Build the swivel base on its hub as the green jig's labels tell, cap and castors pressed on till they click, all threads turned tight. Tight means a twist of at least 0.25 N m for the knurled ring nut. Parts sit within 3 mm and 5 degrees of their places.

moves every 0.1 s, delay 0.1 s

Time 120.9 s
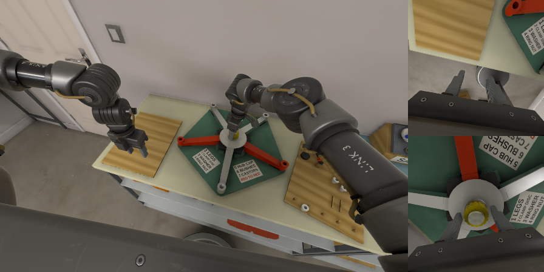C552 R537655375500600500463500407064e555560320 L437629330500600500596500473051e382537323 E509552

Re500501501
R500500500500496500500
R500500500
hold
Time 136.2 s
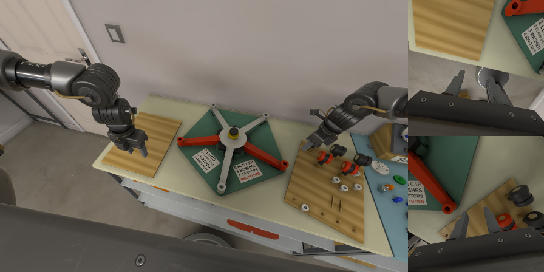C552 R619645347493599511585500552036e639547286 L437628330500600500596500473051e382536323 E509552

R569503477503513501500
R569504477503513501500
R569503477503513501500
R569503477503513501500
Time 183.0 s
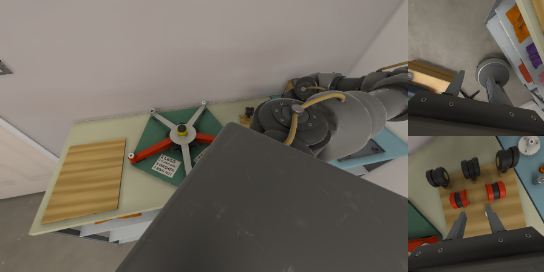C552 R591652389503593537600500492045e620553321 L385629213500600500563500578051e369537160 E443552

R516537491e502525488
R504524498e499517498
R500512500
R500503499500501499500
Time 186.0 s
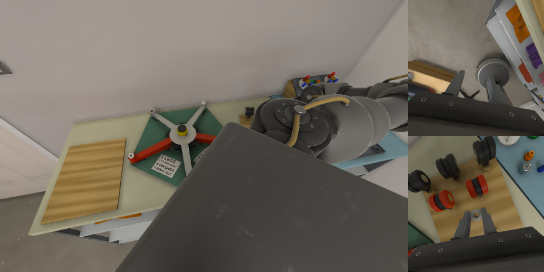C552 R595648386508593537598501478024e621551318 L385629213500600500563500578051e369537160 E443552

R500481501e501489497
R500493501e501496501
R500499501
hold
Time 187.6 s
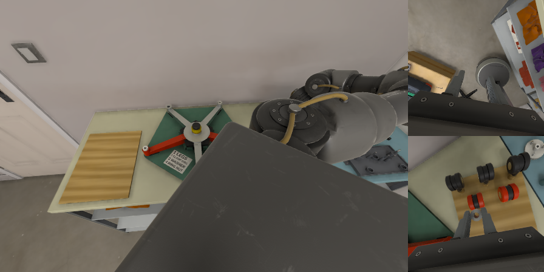C552 R595643386508593537598500478024e621547317 L384628213500600500563500578051e368536160 E443552

R485499504500499500500
R470500510500497500500
R451501517500495500500
R439502521500494500500
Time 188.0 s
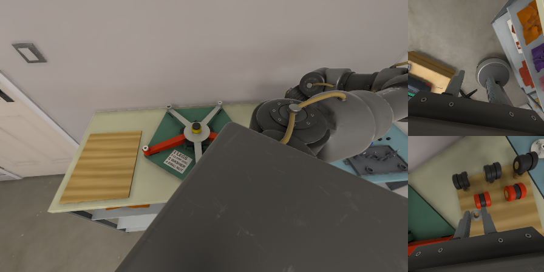C552 R586642390507593537598500481024e618548325 L384628213500600500563500578051e368536160 E443552

R431501523500493500500e472507557
R429501523500493500500e465509558
R429500523500493500500e459508558
R430500523500493500500e454505557
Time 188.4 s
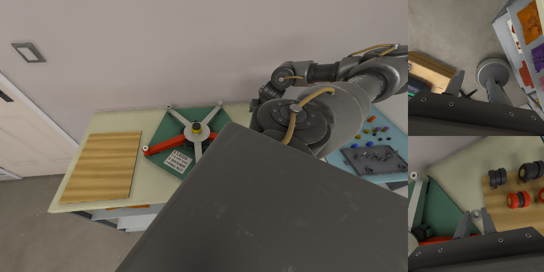C552 R560643398504593538599500490024e606550346 L385628213500600500563500578051e369536160 E443552

R429501523500492500500e451505554
R430501523500493500500
R428500523500493500500
R430501522500493500500
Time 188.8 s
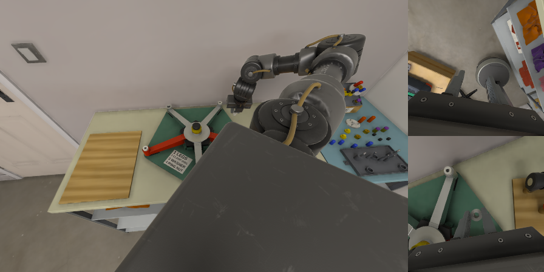C552 R533644407500593538600500499024e586552366 L385629213500600500563500578051e369537160 E443552

R429501522500493500500
R429500523500493500500
R430500523500493500500
R430500523500493500500
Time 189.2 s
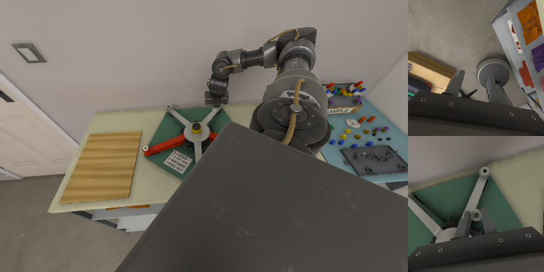C552 R506644415497593537600500508024e563553378 L385629213500600500563500578051e369537160 E443552

R430501523500493500500e436501518
R429500523501493500500e432502513
R429500523501493500500e433500509
R430500522501493500500
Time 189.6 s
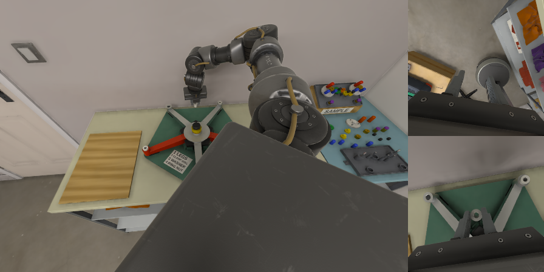C552 R480644424494593537598499517024e538554383 L385628213500600500563500578051e369536160 E443552

R430500523500493501500
R430501523500493501500
R435506521500493500500
R442512518501494500500
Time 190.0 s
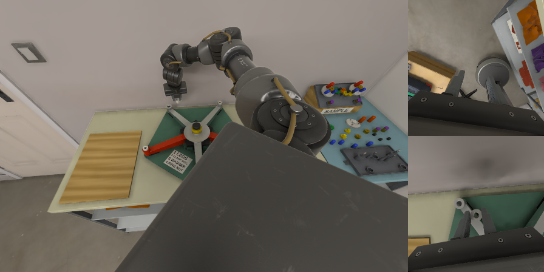C552 R454645432490593535596500526024e511557381 L385628213500600500563500578051e369536160 E443552

R462517512501496500500
R483519506
R498514503
R502508501
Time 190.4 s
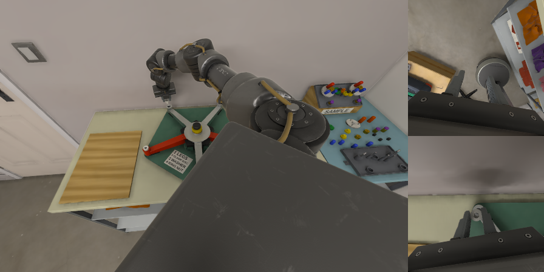C552 R444651435489593536595500530024e497563377 L385628213500600500563500578051e369536160 E443552

hold
hold
hold
hold
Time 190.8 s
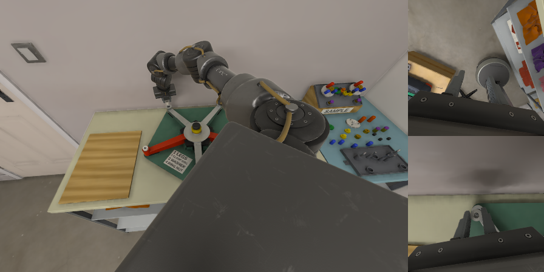C552 R444652435489593536595500530024e497563376 L385628213500600500563500578051e369536160 E443552

hold
hold
hold
R501508501
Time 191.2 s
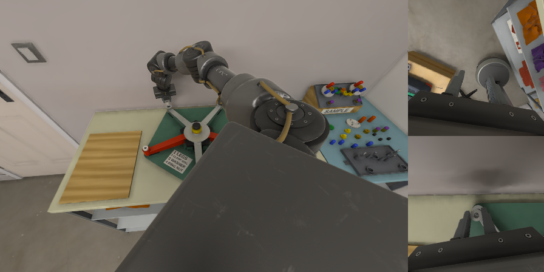C552 R444652435489593536596500530024e497563376 L385628213500600500563500578051e369536160 E443552

R502516502
R502520502
R500517501
R500515500
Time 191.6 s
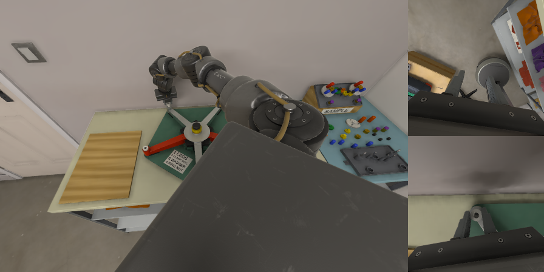C552 R444658436489593536596500530025e495568375 L385628213500600500563500578051e369536160 E443552

R501515500
R501517499
R501519500
R501516500
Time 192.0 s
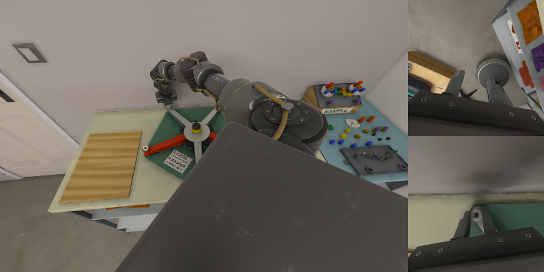C552 R444661437488592536596500529024e493571374 L385628213500600500563500578051e368537161 E443552

R501513500
R501507500
R501501500e500493503
R501500500
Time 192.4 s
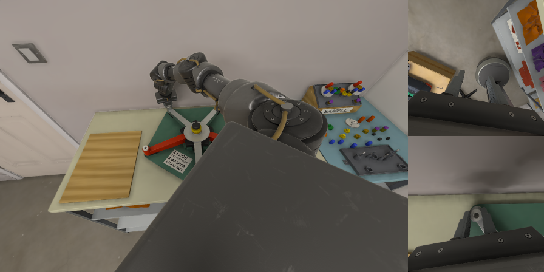C552 R444661436489593536596500529024e494570374 L385628213500600500563500578051e369536160 E443552

hold
hold
hold
hold
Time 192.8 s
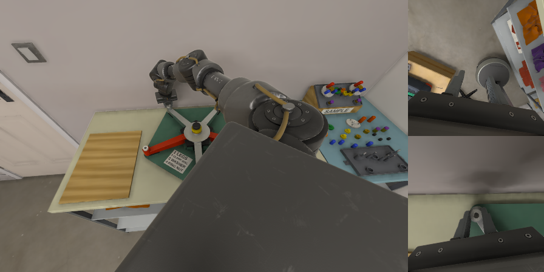C552 R444661436489593536596500530024e494569374 L385628213500600500563500578051e369536160 E443552

R501500500500500500518
hold
hold
hold
R504494499
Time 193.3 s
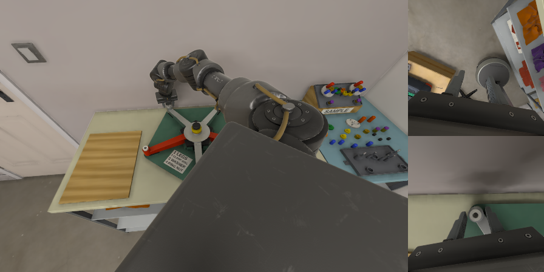C552 R445661436489593536596500530042e494569374 L385628213500600500563500578051e369536160 E443552

R512484498500501500500
R530478496500503500522
R551480493500505500500
R568486490500506500500
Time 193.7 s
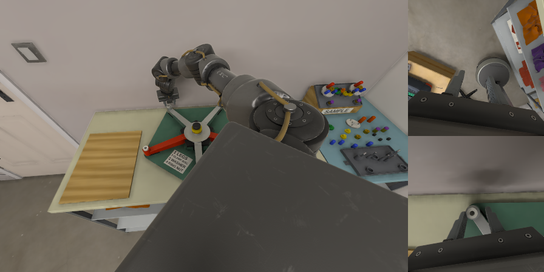C552 R452655435490593536596500527047e508563380 L385629213500600500563500578051e369536160 E443552

R575490489500507500500e578484513
R575492489501507501500e575485506
R576494488501507500500
R576493488501507500500
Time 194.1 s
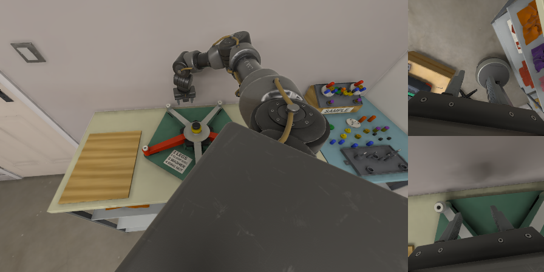C552 R478651431493592538598500519064e537557383 L385628213500600500563500578051e369536159 E443552

R575493489500507500500
R575493489500507500500
R575494489500507500500
R575494489500507500500
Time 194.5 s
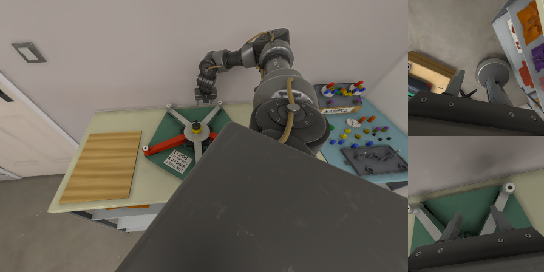C552 R507649427496592539599500510064e563555378 L385628213500600500563500578051e369536160 E443552

R575493489501507500500
R575493489501507500500
R575493488501507500500
R575493489500507500500e552493462
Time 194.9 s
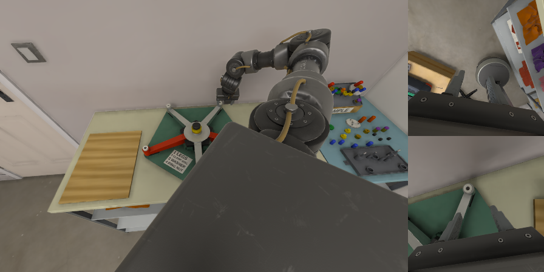C552 R535646423500591541600500501064e585551367 L385628213500600500563500578051e369536160 E443552

R574493489500507500500e549495461
R575493489501507500500
R574493488501507500500
R573496488501507499500
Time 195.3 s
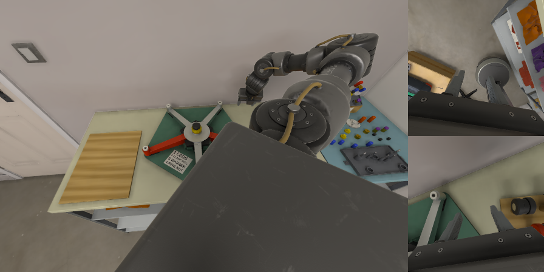C552 R563644419503591541600500492064e602549351 L385629213500600500563500578051e369537160 E443552

R570500489501507499500e527494464
R555507492501506500500e519501475
R532514496
R512515499500501500500
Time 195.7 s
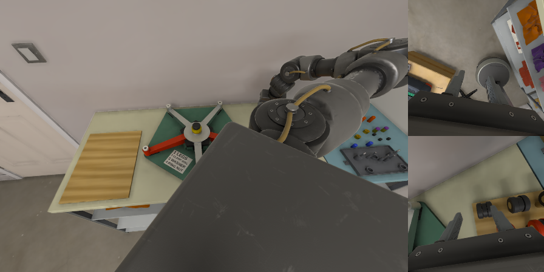C552 R587644416507591542599500484064e609548342 L385628213500600500563500578051e369536160 E443552

R502510500
R499504500
hold
hold
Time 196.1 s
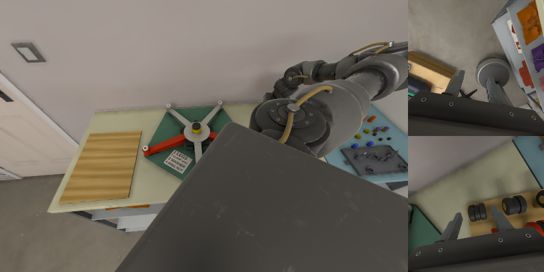C552 R588648415507591542599500483064e609549342 L385628213500600500563500578051e369536159 E443552

R500500500
hold
hold
hold
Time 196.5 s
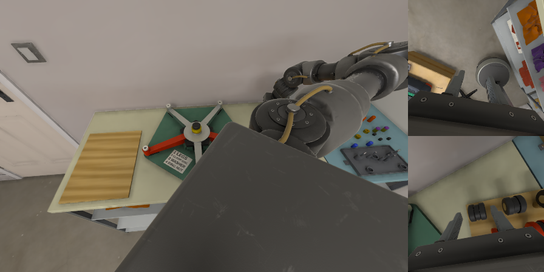C552 R588648415507591542599500483064e609549342 L385628213500600500563500578051e369536160 E443552

R500514499
R500529498500501500500
R500536499
R500530500
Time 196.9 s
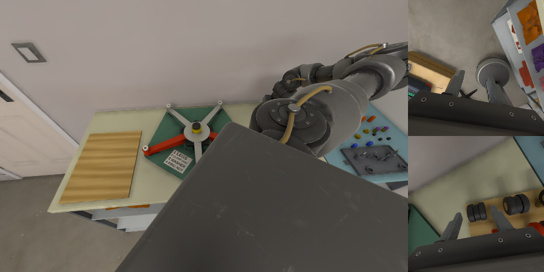C552 R588654415507591542598500483064e607552346 L385628213500600500563500578051e369536160 E443552

R500518500
R500508499
hold
hold
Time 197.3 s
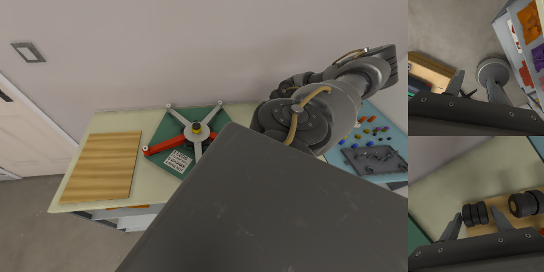C552 R588661415508591542598500482064e605554347 L385628213500600500563500578051e369536160 E443552

hold
R500500500500500500469
hold
hold
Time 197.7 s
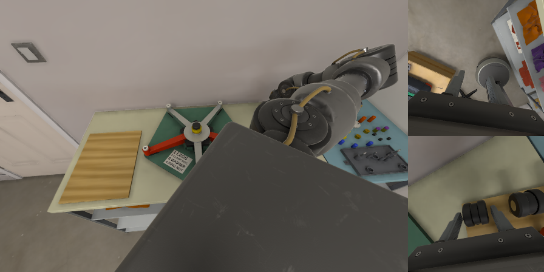C552 R588661415508591542598500482056e605554347 L385628213500600500563500578051e369536160 E443552

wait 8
R500499499
hold
hold
R500496498503500499500
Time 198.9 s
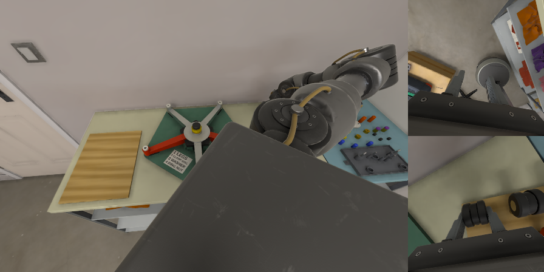C552 R588661415508590542598500482045e605554347 L385628213500600500563500578051e369536160 E443552

R499491497506500499500
R499479497506500499500
R496468499
R480461503500498500500
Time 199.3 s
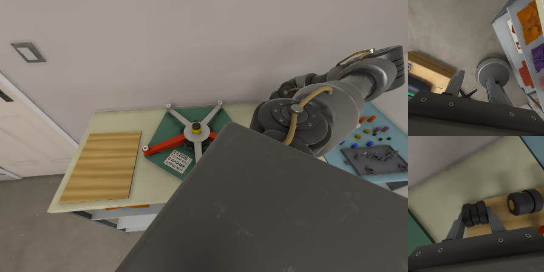C552 R588656414509588547598500482045e609551342 L385628213500600500563500578051e369536160 E443552

R460462507500496500500
R440472511500494500500e485497520
R431484512500493500500e478504530
R428492513500492500500e470506536
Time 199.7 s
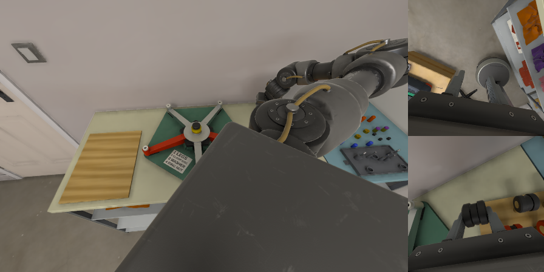C552 R572644417506588548599500488045e605549348 L385628213500600500563500578051e369536160 E443552

R427495513500492500500e464506539
R427496512500492500500
R427495512500493500500
R427495512500493500500
